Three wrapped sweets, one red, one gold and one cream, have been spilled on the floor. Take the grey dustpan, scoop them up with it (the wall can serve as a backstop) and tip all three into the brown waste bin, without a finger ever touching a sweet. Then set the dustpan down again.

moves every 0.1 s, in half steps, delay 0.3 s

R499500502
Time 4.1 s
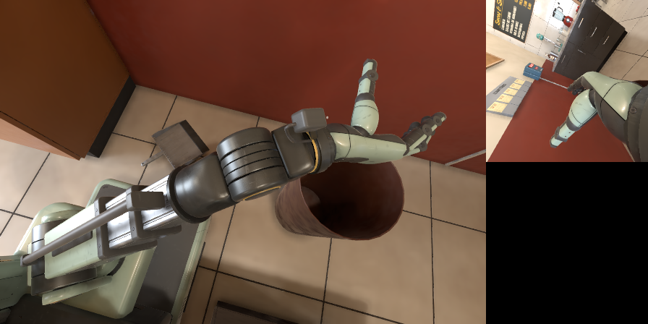C571 R558563297556493582581523446096t515488623i521606624m504606625r487607622e487579266

hold
Ri501500500r500489501
Ri502500500m501500500r500458494
Ri502500500m502500500r502437467
Rm502500500r503450448
Rr502479458
Rr501496480
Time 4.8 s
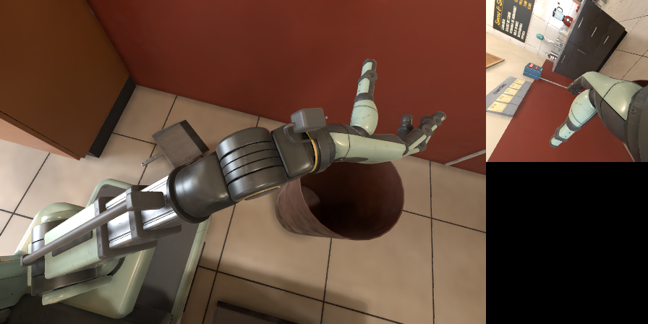C571 R558563297556493582581523446096t515488623i523605624m505606625r487576620e487579266

Rr500499493
Ri500498501r500500495
R491508505500498504500t500504501i500493501m500496500r500501496
R475526511499494513500t500507501i500490501m500493500
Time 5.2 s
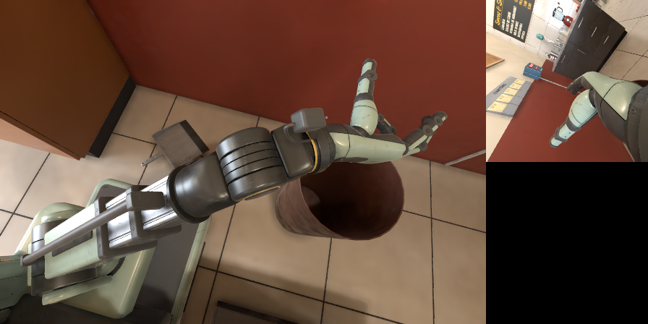C571 R558563297556493582581523446096t515488623i523606624m506606625r490540571e487579266

R454550521497488523500t500509501i501489500m500490500
R434570530495484531500t500510501i501490500m500490500
R421584535494480539500t500510500i500490500m500489500
R413592538492480542500t500511500i500490500m500489500
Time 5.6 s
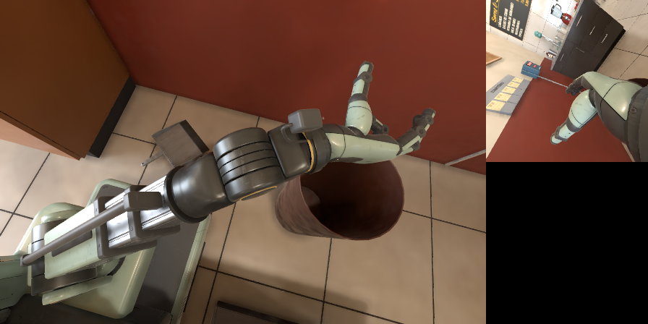C571 R556565298555495583581526448090t515493624i523596626m506601625r490540566e486579266

R411596539491478544500t500510500i500490500m500489500
R410598541490478543500t500510500i500495500m500489500
R411598539487476544500t500510500i500495500m500495500
R410598541485476544500t500503500m500495500
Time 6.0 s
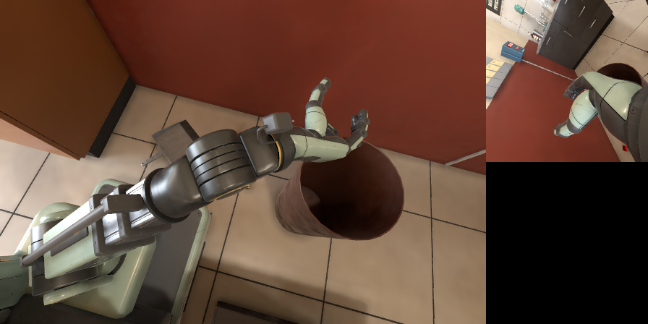C571 R543579303546508588579541455064t515506624i524583625m506587625r490540566e479583266

R412598540483476543500t500503500i500497500m500497500
R412598542481478542500t500503500i500498500
R412598542478478540500t501513498i499493499m500494498r500500498
R412598542475478541500t500501500i500500499m500499500r500499500
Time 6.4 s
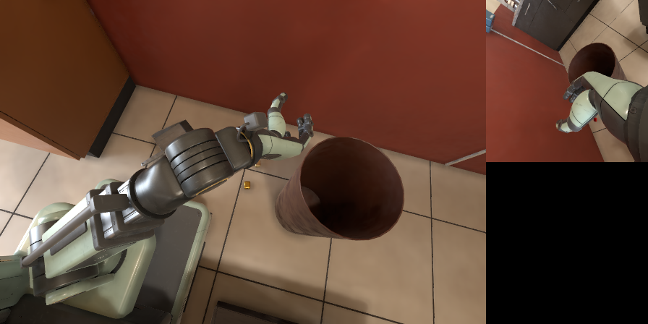C571 R528596310531523592572557461048t515515625i524577626m506578625r490540566e472587267

R412598540474478539500i500502500r500500501
R412598540472478538500r500500501
R412596542469478536500
R412596542468478534500
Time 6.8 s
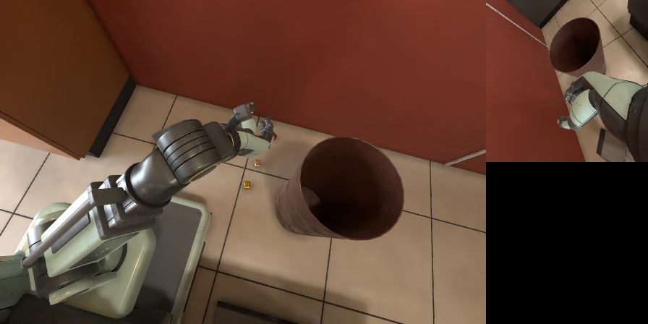C571 R513613317514539591563568462038t516521624i523574625m506575625r490540566e468591271

R412598542467480531500
R412598542466480529500
R411598544464480528500
R411598544461480524500
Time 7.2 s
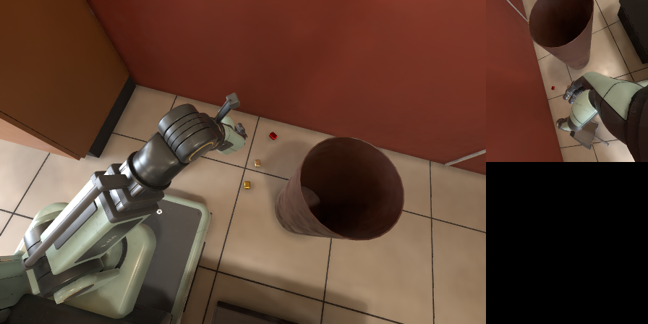C571 R497629323494554584553573457044t515517625i524577625m506576625r490540566e465596279

R409598543461480520500
R409598543460480515500
R407598542460482511500
R407598542460482506500
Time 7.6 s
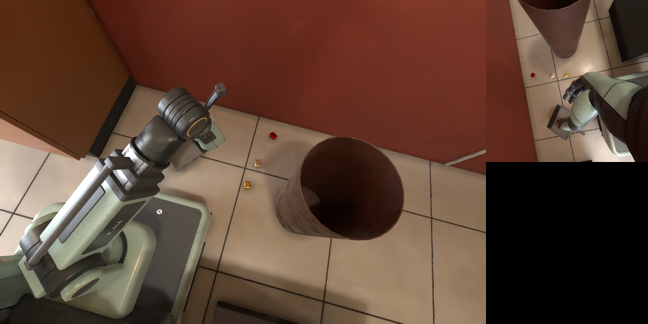C571 R482646330477567570548571448044t515517625i524577625m506576625r490540566e462604290

R407598542462482503500
R407598542463482499500
R405598541466484494500
R403598540467484490500
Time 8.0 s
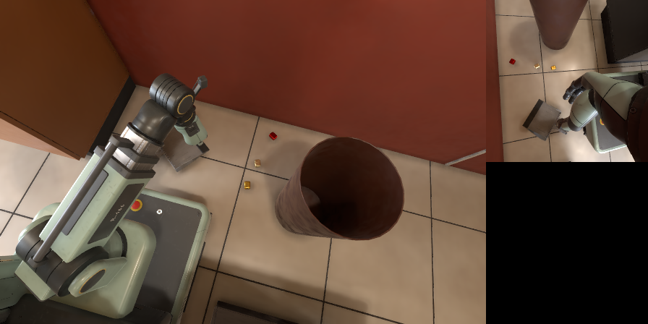C571 R467663336467579551550561438044t515517625i524577625m506576625r490540566e454613304

R403598540472486485500
R403600540474486484500
R402600540480488480500
R402600538483488479500
